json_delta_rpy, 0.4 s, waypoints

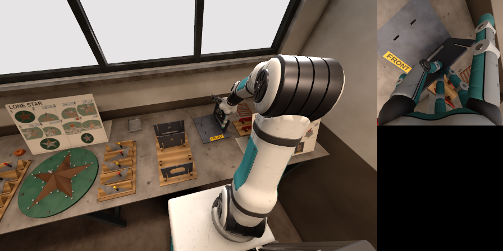R 578 -180 140, 40 0 -92, 2 -100 1, 0, tips 0 -6 145, 100 -32 140, 5 7 147, -5 7 147, -89 -29 145. Base. Camera 18 168 750, 63 -15 -76, -23 -97 0

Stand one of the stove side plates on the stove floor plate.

{"arm": {"position": {"x": -0.8, "y": -0.8, "z": -1.8}, "rotation": {"roll": -1.1, "pitch": 1.0, "yaw": 0.0}, "grip": 0.10, "thumb": {"thumb_x": 0.0, "thumb_y": 27.0, "thumb_z": -22.0}, "index": {"index_x": -0.1, "index_y": 0.1, "index_z": 0.5}, "middle": {"middle_x": -5.0, "middle_y": -22.0, "middle_z": -14.0}, "ring": {"ring_x": 3.0, "ring_y": -20.0, "ring_z": -11.1}, "little": {"little_x": 0.0, "little_y": 0.1, "little_z": 0.1}}, "base": {"forward": -0.1, "left": 0.0, "turn_left": 0.0}}
